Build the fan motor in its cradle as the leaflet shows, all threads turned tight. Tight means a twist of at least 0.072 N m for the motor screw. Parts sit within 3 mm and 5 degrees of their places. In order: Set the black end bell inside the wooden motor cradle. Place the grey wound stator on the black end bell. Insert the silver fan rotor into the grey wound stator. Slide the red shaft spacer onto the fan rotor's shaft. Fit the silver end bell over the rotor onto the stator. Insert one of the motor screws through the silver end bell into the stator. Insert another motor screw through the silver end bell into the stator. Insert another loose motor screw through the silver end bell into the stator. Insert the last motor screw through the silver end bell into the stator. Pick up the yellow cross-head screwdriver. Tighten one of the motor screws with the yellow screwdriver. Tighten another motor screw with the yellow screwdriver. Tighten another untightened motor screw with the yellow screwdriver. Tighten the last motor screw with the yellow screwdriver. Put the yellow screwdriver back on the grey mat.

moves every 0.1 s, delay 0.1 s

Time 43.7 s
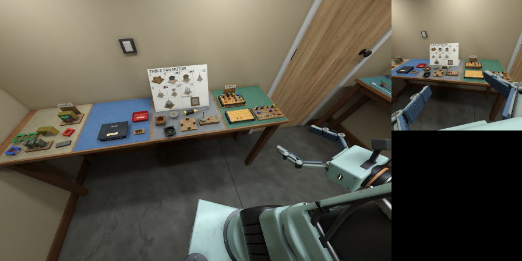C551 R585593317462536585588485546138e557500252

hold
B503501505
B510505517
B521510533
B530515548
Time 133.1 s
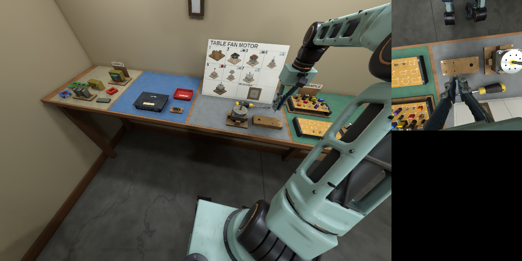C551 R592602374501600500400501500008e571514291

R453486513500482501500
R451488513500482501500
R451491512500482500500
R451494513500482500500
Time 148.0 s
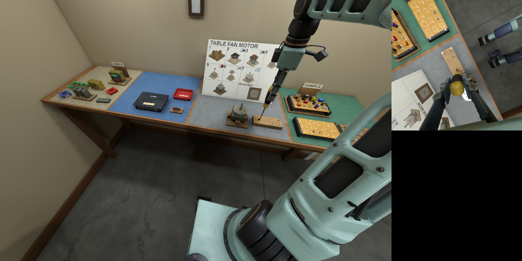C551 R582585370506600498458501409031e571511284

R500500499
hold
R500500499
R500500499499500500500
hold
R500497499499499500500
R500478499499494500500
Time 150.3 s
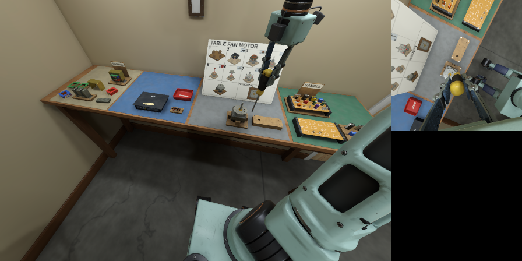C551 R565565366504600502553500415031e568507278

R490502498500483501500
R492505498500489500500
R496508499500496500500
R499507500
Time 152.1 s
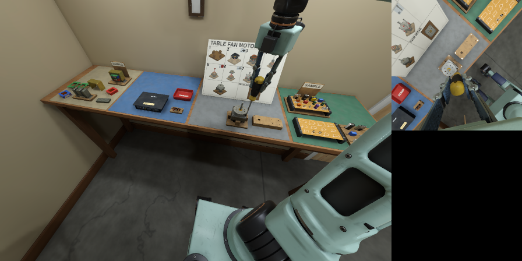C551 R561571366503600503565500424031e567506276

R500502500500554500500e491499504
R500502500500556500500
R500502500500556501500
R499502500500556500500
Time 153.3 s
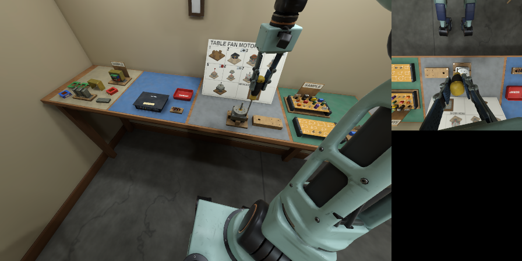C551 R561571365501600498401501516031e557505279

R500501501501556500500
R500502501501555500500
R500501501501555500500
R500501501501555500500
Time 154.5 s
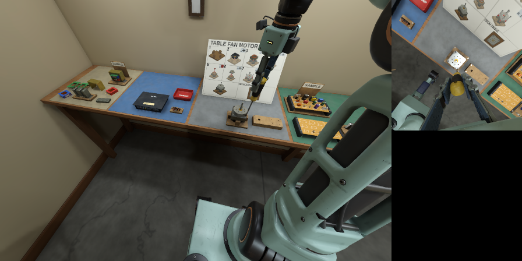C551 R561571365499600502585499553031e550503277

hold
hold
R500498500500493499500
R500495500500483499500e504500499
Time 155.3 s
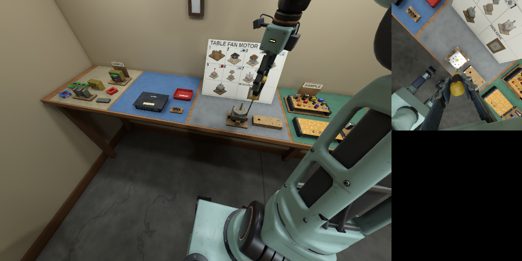C551 R560570365499600502548498588031e552503277

R500500500499447500500
R500500500499446500500
R500500500499446500500
R500499500500446500500e508502502
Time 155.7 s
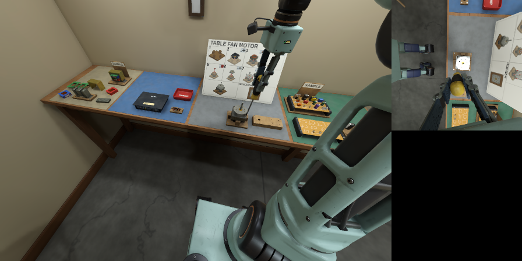C551 R560570365499600500471500596031e554504278

R500500500500446500500
R501500499499446500500
R500500500499446499500
R500500500500447499500
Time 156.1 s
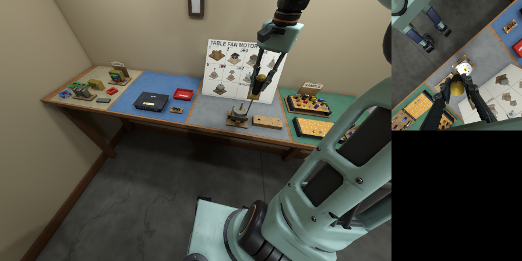C551 R561570365500600498411501545031e556505279

R500500500500447500500
R500500499499445500500
R500500500499446500500e508501499
R500500500500446500500
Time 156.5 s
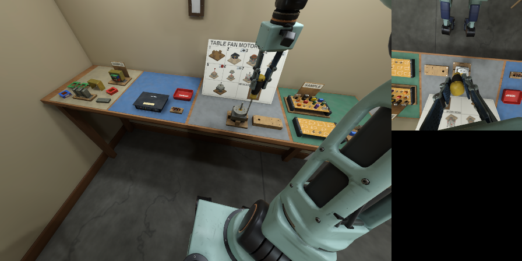C551 R561570365502600498406502466031e559505279

R501500500500447500500
R500499500500447500500
R500499500500447499500e508502497
R500500500500447499500
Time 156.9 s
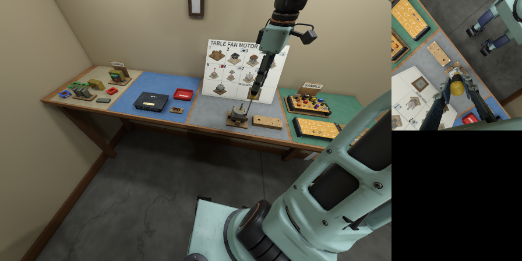C551 R561570365503600500458502409031e561505277

R500500500499446500500
R500500500499447500500
R500500500500447500500
R500500499500450500500
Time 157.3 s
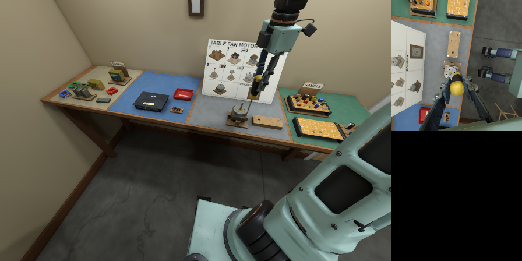C551 R561570365504600502536501407031e565506276

R500501500500468500500e511503499
R500503500500489500500
R500504500
R500504500500503500500
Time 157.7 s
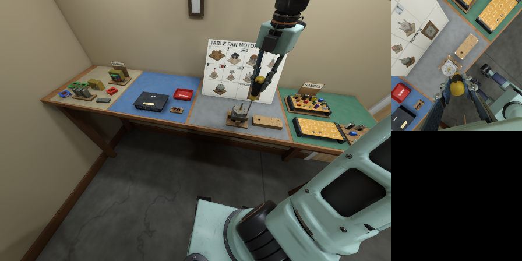C551 R561571365503600503569500427031e568507276

R500503500500523500500
R500503501500544500500
R500503501500554500500
R500502500500555500500
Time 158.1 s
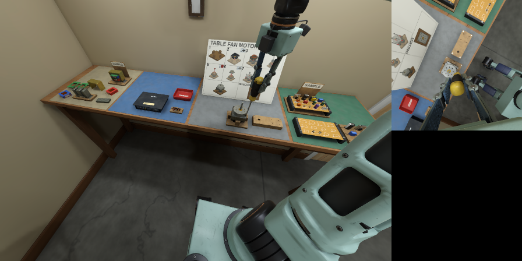C551 R561571365503600502533501406031e565506277

R500502500501556500500
R500502500501556500500
R500502501500556500500
R500502501500556500500
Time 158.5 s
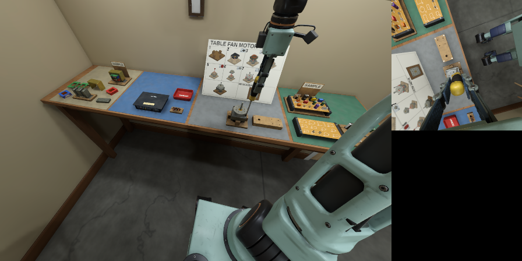C551 R561572365503600500453502412031e560505278

R500502500501557500500e496499502
R500502500501556500500
R500502501501555500500
R500502501500556500500
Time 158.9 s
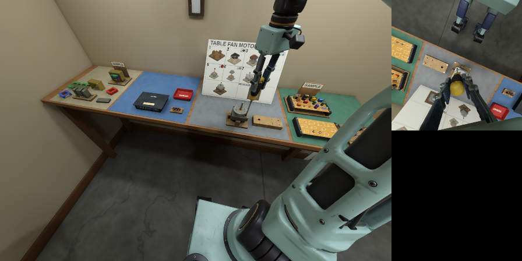C551 R561572365502600499403501475031e558505279

R500502501501556500500
R500502500501556500500
R500502500501556500500
R500502501500556500500
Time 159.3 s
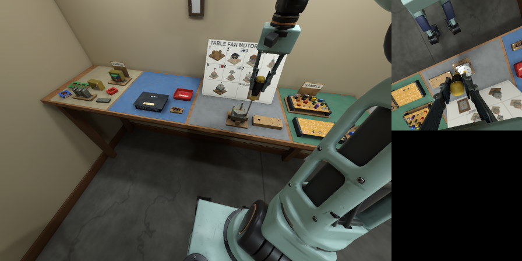C551 R561572365500600499416501554031e555504279

R500502501500556500500
R500502501500556500500
R500502500501556500500
R500502500501555500500
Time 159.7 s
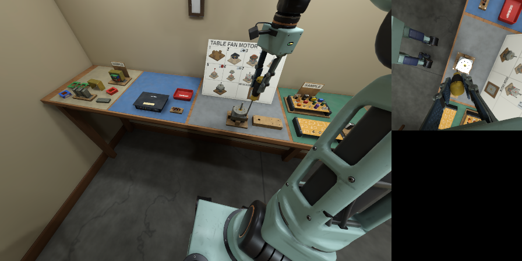C551 R561572365499600500483500599031e553504278

R500502500500556500500e497499497
R500502501500556500500
R500502501500556500500
R500502500500552500500
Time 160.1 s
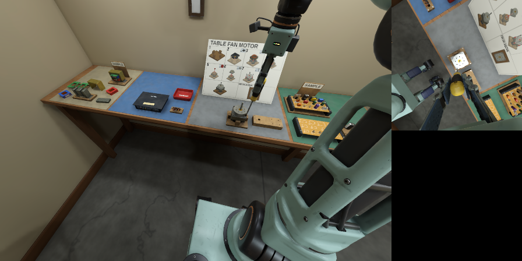C551 R561572365499600502561499579031e551503277

R500502500500533500500
R500502500500513500500
hold
hold
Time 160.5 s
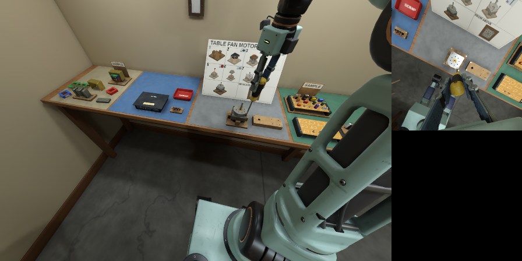C551 R561572365500600502587499549031e550503277

R501498500500493500500
R500495500500484500500
R500495500500469500500
R500498500500454499500
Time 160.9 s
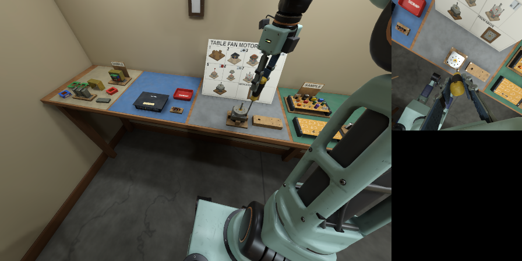C551 R561570365499600502577499564031e551503277

R500500500500448500500
R500500500499447500500
R500500500499447500500e508502503
R500500500500446500500
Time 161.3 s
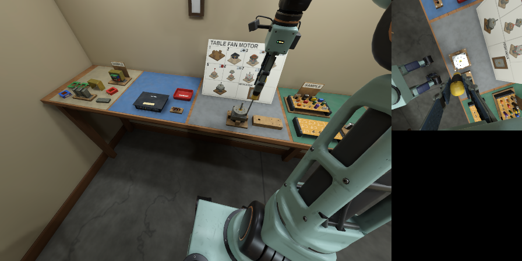C551 R561570365499600500511500599031e553504278

R501499500500446500500
R500500500500446500500
R500500500499446500500
R500500499499446499500
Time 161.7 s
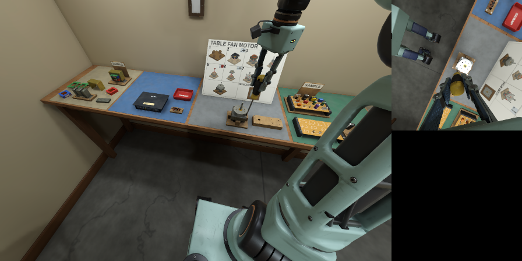C551 R561570365500600499435500576031e555504279

R500500500500447499500e507501500
R499500500500447500500
R501500500499446500500
R500500500499446500500
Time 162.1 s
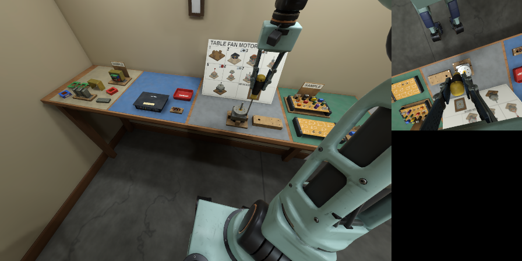C551 R561570365502600499400502507031e557505279

R500500500500446500500
R500500499500446500500
R500499499500447499500
R500499500499446499500e508501498
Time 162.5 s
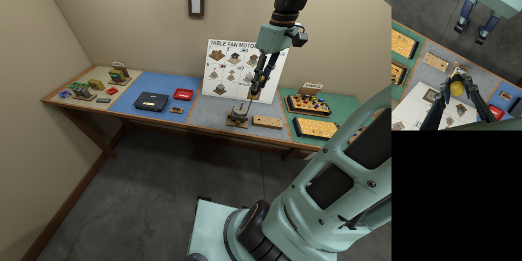C551 R561571365503600500426502433031e559504277

R500500500499446500500
R501500501499446500500
R500500500500446500500
R499500500500446500500
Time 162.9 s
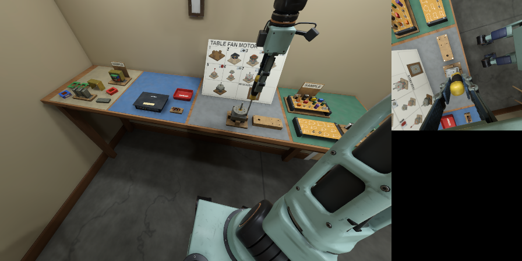C551 R561570365504600501498501400031e563505277

R500500500500447500500e513504498
R500500500500450500500
R501501500500469500500
R500502500500489500500
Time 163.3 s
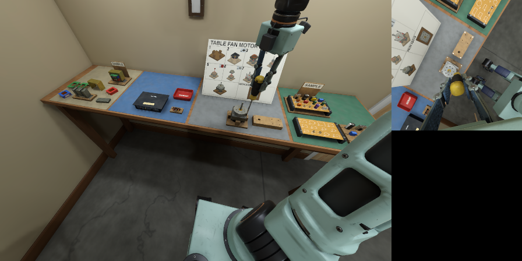C551 R561570365503600503566501425031e567506276

R499504500
R499504500500504500500
R500503501500523500500
R500503501500543500500
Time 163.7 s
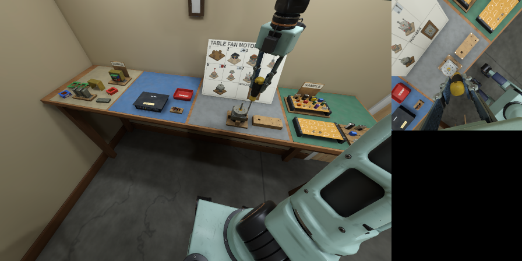C551 R561571365502600503564501424031e567506276

R500503500500554500500
R500502500501556500500
R500502500501556500500
R500502500500556500500
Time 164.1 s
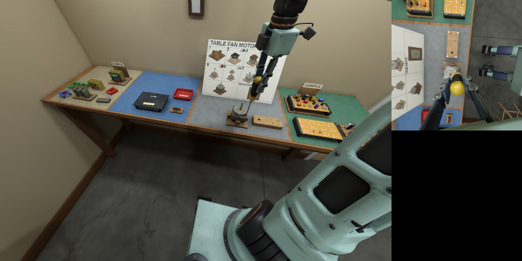C551 R561572365504600501492502400031e561505277

R500502501500556500500
R500502500501556500500e496499502
R501502500501557500500
R501502500501557500500
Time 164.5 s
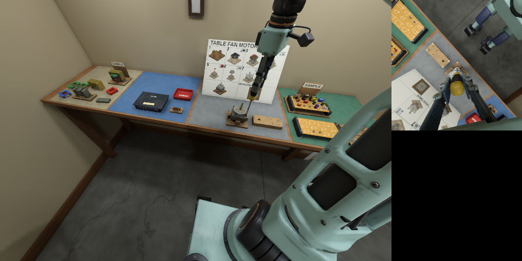C551 R560572365503600499422502438031e559505278

R501502501500556500500
R500502501500556500500
R500502500501556500500
R500502500501556499500
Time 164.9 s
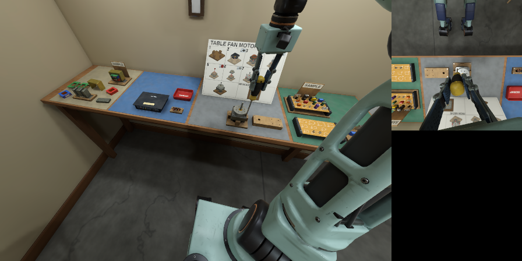C551 R561572365501600498401501517031e556504279

R500502500500555500500
R501502501500556500500
R501502500501556500500
R500502500500556499500
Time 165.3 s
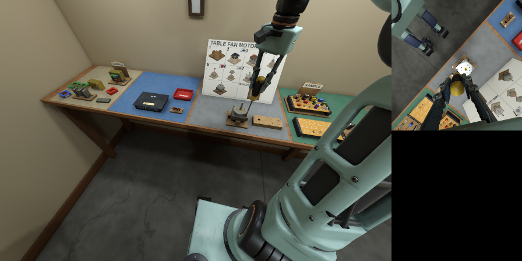C551 R561572365499600499444501583031e554504278

R500502500500557500500
R501502500500556500500e498498497
R501502500500555500500
R500502500500555500500
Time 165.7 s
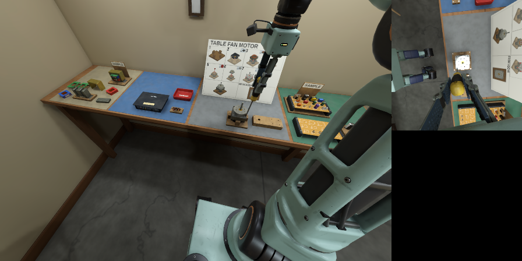C551 R561572365498600501525500597031e552503278

R500502500500555500500
R500502500500552500500
R500502500500534500500
hold
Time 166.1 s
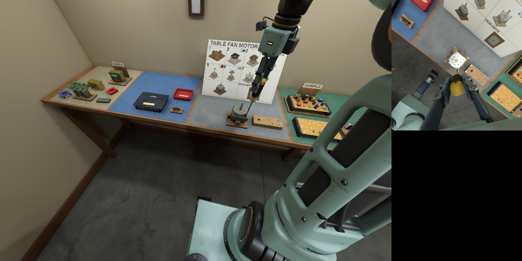C551 R561572365499600502584500554031e550503277

hold
R501502500500501500500
hold
hold
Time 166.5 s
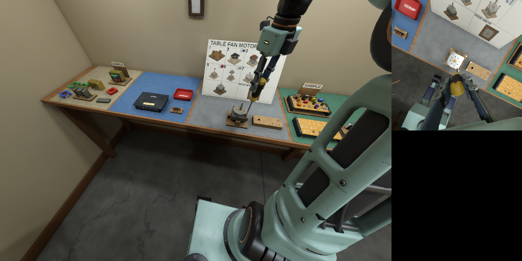C551 R561572365499600503587499549031e550503277

R500498500500493500500
R500496500500484500500
R500495500500469500500
R500498500499454500500
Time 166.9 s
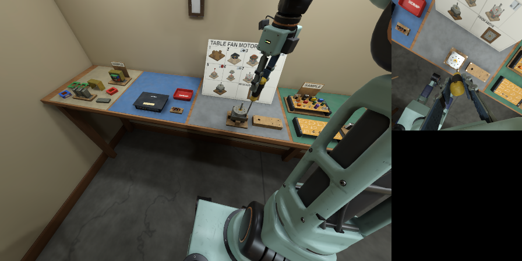C551 R561571365499600502577499564031e550503277

R500499500499448499500
R501500500500446499500
R500500499500446500500e508502502
R500500500499446500500
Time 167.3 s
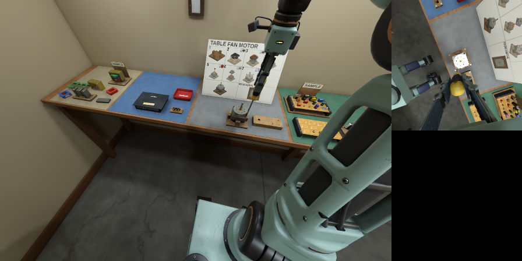C551 R561571365499600501510499599031e553503278

R500500500499447500500
R500500500500446500500
R500500500500446500500
R500500500499447500500
